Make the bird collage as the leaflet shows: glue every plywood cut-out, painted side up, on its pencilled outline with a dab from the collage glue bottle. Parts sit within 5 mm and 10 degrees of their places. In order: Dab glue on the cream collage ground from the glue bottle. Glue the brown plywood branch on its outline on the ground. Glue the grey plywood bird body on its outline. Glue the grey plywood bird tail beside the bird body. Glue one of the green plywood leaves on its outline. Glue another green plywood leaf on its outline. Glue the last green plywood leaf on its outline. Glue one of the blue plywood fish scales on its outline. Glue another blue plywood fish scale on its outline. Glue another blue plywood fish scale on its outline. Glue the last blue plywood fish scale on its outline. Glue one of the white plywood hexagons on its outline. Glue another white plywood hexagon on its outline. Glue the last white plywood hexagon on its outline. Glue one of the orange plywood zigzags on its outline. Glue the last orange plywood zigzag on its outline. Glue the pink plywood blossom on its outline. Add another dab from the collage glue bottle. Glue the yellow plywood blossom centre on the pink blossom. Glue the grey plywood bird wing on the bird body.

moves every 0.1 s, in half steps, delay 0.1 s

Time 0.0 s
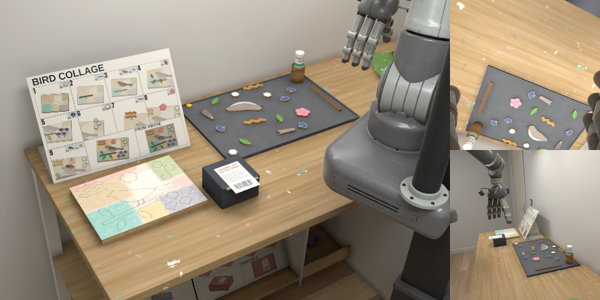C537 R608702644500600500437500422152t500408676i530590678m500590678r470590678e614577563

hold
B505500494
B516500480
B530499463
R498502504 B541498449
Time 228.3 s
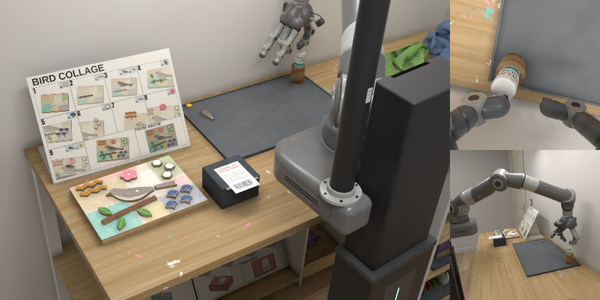C537 R564752732498600502426500432030t500472658i530623659m500525660r470624657e590651641

R391500445504492510500t500502500i500502498m500499500r500500499
R388498444504492510500t500501499i500502498m500498499r500499500
R387498443502492508500t500503499i500501499m500495498r500498502
R388500444504490510500t500501500i500504496m500499500r500503497
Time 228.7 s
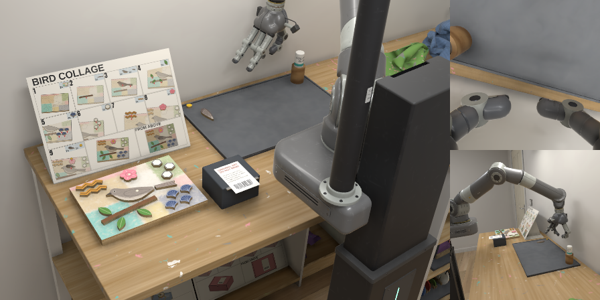C537 R539751720492600504431497428027t500473658i530621661m500523659r470622660e586643637

R388500444504490510500t500502499i500502498m500497499r500503497
R391500445502492511500t500501500i500505495m500501501r500504496
R388500444502492511500t500501500i500503497m500502501r500505496e472494496
R391504445502490508500r500505496e468500498
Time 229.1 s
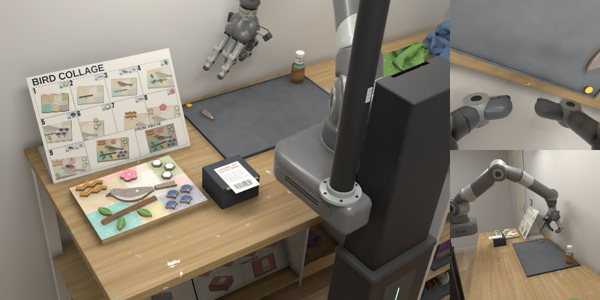C537 R514751708485599506436495423023t500474657i530619662m500521659r470619662e579638634

R391512445502490508500i500503497m500502501r500505496
R397528448502492511500i500503497
R408548453502492511500i500503497
R430562466502492508500i500503497
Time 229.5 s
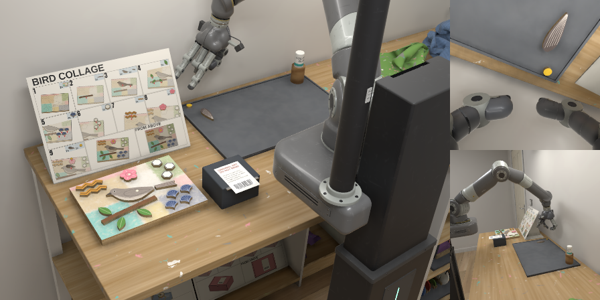C537 R489755695478597506442492419025t500474657i530617663m500523660r470624658e570640635

R456572478502492508500i500504496
R478566490502494508500
R493552497501496506500i500506495
R500534500
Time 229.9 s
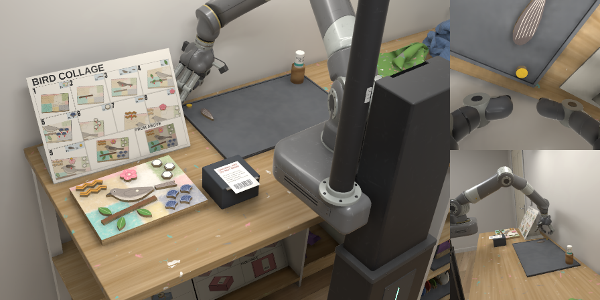C537 R478769690473596506447490416025t500475657i530615665m500523660r470625657e564648638

hold
Ri500505496
Ri500505496
Ri500505496
